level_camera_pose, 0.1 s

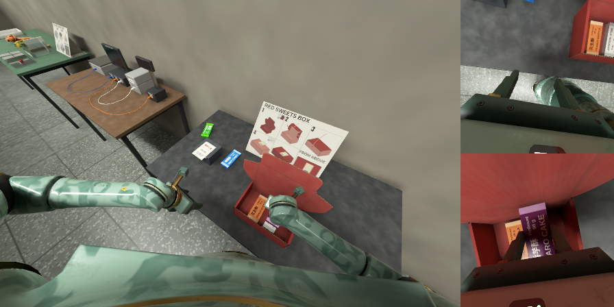R 203 628 220, 25 90 36, 82 0 -58, 51. L -146 573 235, 27 91 32, 76 0 -65, 72. Base. Head 5 51. Camera 1536, 0 78 63, 100 0 0
R551657305525590536582500442051 L464643309527591532576500435072 B500500500 E500500

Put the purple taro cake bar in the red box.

R551665304525590536582500443042
